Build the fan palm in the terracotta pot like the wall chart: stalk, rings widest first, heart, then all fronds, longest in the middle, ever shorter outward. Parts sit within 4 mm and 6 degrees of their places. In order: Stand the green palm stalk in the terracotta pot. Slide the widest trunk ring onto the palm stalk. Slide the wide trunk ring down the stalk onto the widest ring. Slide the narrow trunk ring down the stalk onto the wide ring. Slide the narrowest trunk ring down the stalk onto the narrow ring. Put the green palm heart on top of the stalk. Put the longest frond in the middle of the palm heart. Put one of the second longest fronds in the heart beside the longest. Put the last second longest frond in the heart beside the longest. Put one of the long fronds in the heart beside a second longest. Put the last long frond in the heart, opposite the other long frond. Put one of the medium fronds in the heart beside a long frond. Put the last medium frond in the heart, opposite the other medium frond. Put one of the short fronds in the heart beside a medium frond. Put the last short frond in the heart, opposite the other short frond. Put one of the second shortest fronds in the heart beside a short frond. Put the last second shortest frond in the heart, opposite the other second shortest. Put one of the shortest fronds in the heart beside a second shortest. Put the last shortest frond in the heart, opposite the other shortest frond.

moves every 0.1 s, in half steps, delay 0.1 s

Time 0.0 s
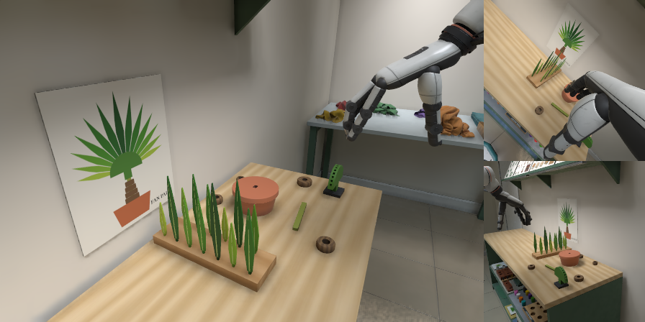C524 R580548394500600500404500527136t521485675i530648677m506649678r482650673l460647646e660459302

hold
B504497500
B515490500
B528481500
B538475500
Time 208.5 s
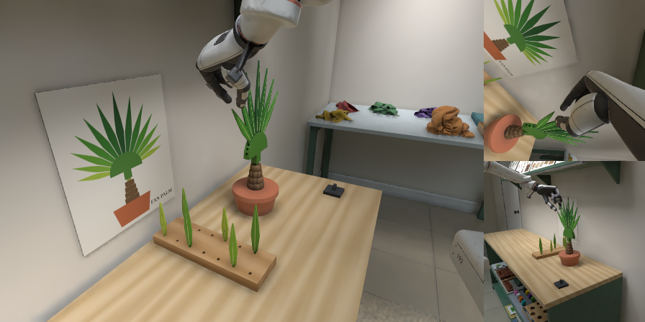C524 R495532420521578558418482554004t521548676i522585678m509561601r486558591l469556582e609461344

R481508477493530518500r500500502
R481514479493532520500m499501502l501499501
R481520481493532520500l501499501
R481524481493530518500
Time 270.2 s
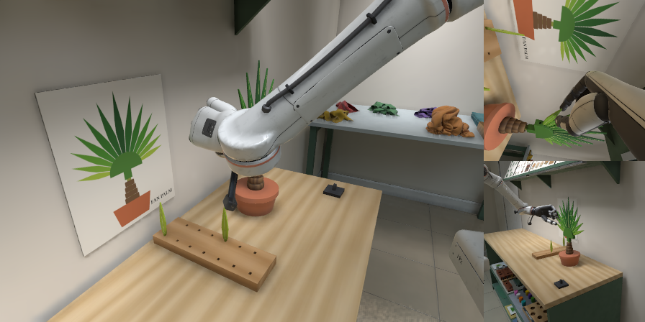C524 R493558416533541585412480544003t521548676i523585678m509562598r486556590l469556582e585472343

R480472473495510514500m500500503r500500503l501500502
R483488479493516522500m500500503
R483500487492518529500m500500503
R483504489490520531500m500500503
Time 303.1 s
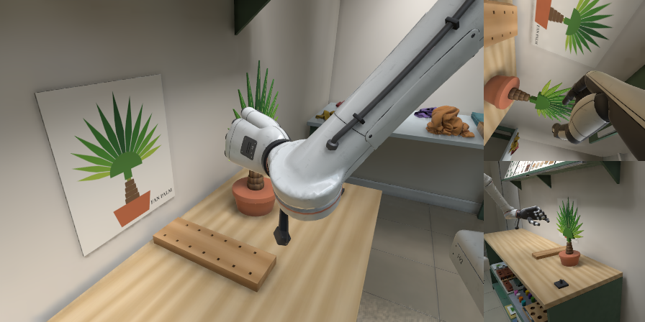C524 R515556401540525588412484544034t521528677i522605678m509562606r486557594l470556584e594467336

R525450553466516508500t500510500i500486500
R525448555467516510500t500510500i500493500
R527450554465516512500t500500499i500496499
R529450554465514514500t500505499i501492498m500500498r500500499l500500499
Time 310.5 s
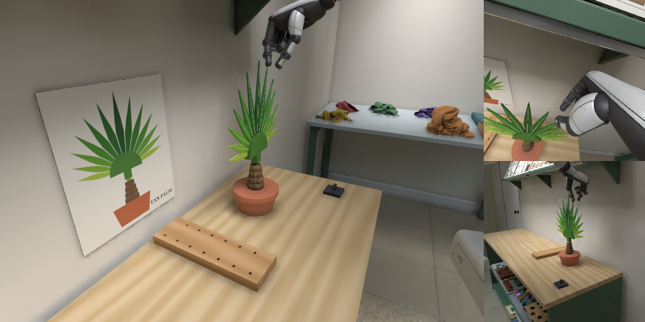C524 R524515469469593480427491568004t522548676i522584678m509562606r486557594l470556585e618466372

R451484427527494480500
R455488429523494483500
R467492446515494487500
R478492463510496493500
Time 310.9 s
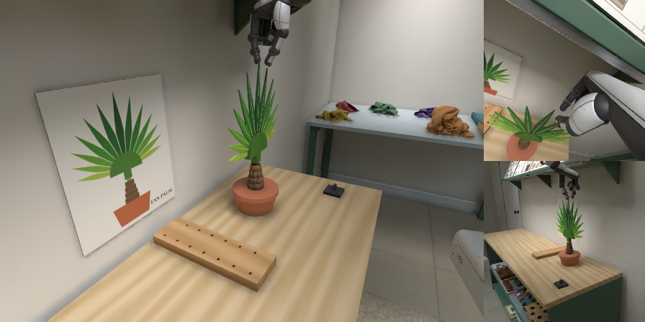C524 R514511453484599500423488563004t522548676i522584678m509562606r486557594l470556585e618461359

R491494483504498498500
hold
hold
hold
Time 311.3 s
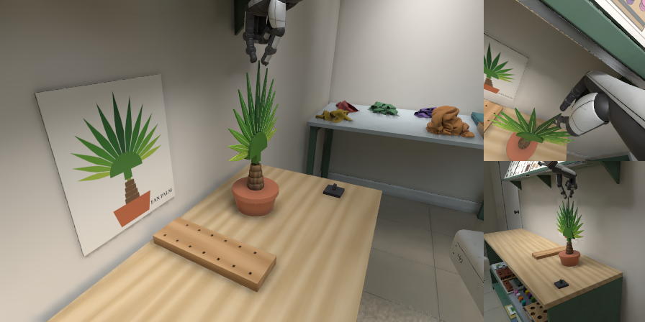C524 R512511450487599503422488561004t522548676i522584678m509562606r486557594l470556585e618461356

hold
hold
R502498500
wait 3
R518498499504500498500
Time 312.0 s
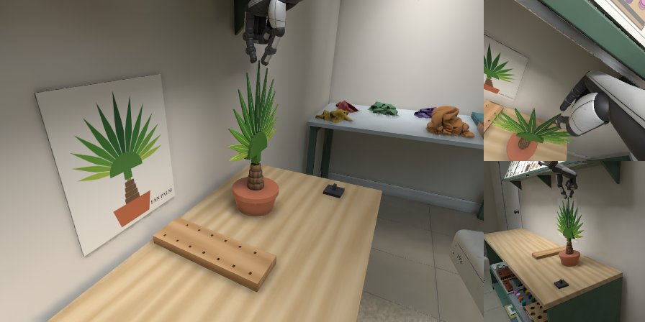C524 R512511450486599503422488561004t522548676i522584678m509562606r486557594l470556585e618461356

R532500500506498496500
R530508498506498498500
R518520499504500498500
R510528499
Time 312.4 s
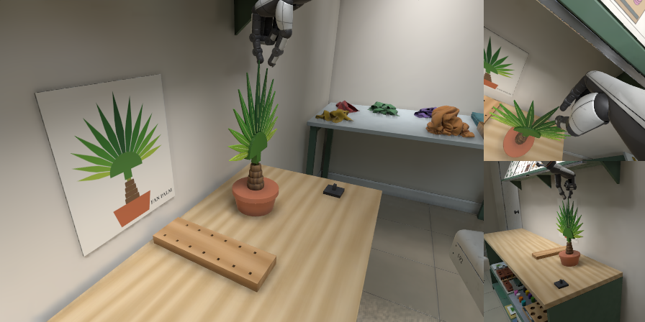C524 R517512451488599506421487560004t522548676i522584678m509562606r486557594l470556585e621460354

R504526500
R502514498
R500504494
R498498492
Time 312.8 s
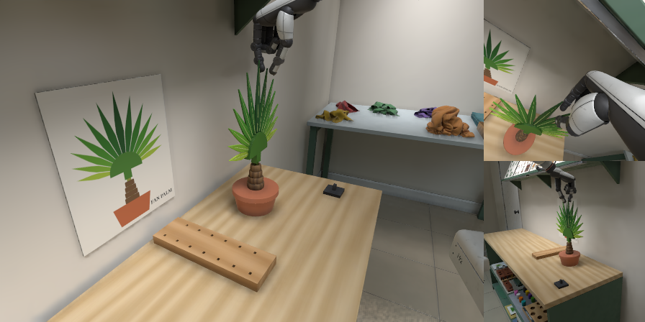C524 R517517451489599506421487560004t522548676i522584678m509562606r486557594l470556585e622460353

R498498494
R500498494
R500498494
R500498494
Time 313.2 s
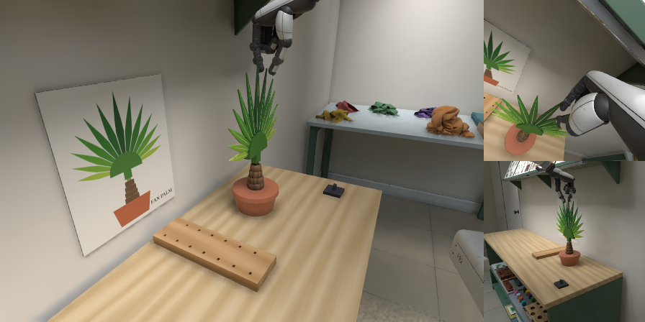C524 R517517449489599507421487560004t522548676i522584678m509562606r486557594l470556585e622459353

R498498494
R498498494
R498498494
R500498494
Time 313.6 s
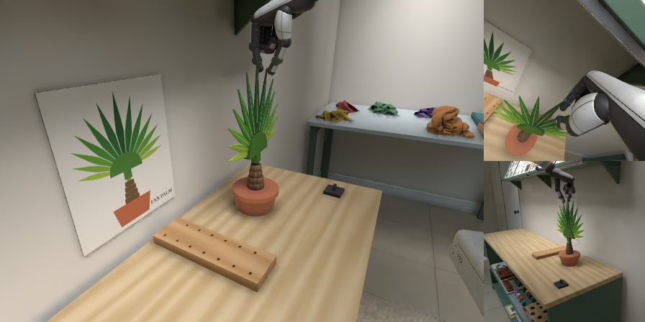C524 R516517449489599507421487560004t522548676i522584678m509562606r486557594l470556585e622459352

R500498494
R500500494
R500500494
R500498494
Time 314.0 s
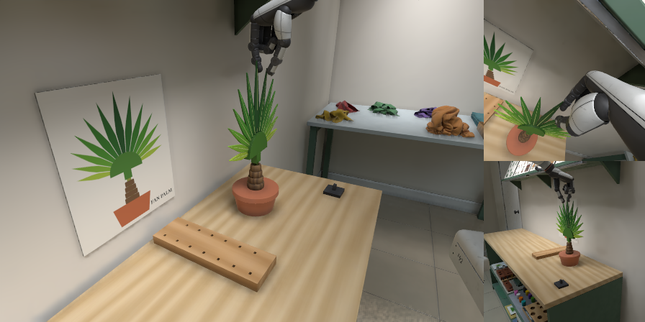C524 R516517448489599507421487560004t522548676i522584678m509562606r486557594l470556585e622459352

R498498494
R498498494
R500498494
hold
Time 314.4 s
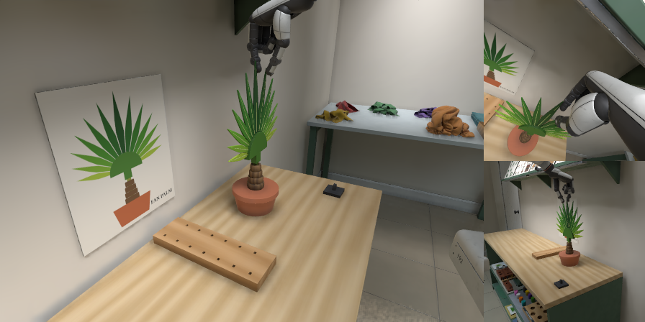C524 R515517446489599506421487560004t522548676i522584678m509562606r486557594l470556585e622459352

R502498500
R504498506
R509500509
R508500507
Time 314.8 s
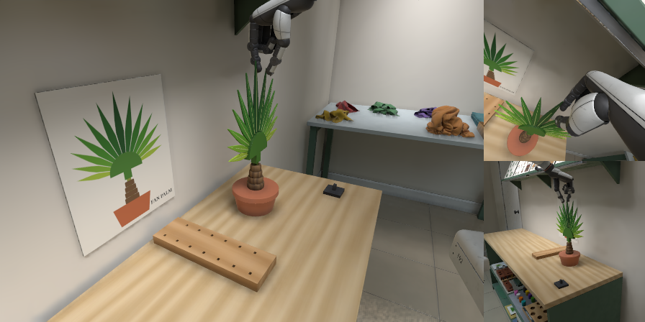C524 R515517447489599507421487560004t522548676i522584678m509562606r486557594l470556585e622459352

R504498502
hold
hold
hold
